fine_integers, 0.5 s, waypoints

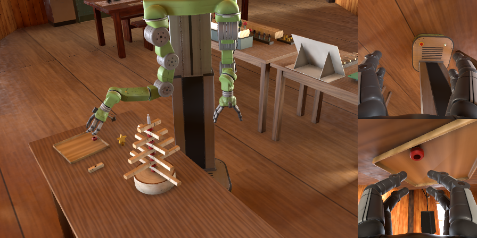R 241 -618 75, 14 -63 -76, 98 22 0, 36, tips 18 -26 146, 18 26 146, -18 26 147, -18 -26 147. L 251 172 90, 0 0 -100, 0 -100 0, 126, tips 18 74 147, 18 -74 147, -18 -74 147, -18 74 147. Base. Camera 2102 -140 1131, -88 2 -48, 5 100 -6
24127,-61771,7499,15838,19780,-5840,3629,1799,-2599,14601,1842,2630,14635,-1842,2612,14693,-1842,-2599,14661,25123,17208,9032,-31414,1,20,12610,1842,7401,14657,1842,-7408,14653,-1842,-7408,14653,-1842,7409,14653,0,0,0

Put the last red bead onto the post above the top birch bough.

24495,-61739,3068,15326,20122,-5552,3634,1798,-2526,14594,1842,2635,14630,-1842,2607,14698,-1842,-2596,14666,25123,17200,9032,-31411,1,42,12610,1842,7401,14657,1842,-7410,14652,-1842,-7410,14652,-1842,7409,14652,15,8,1
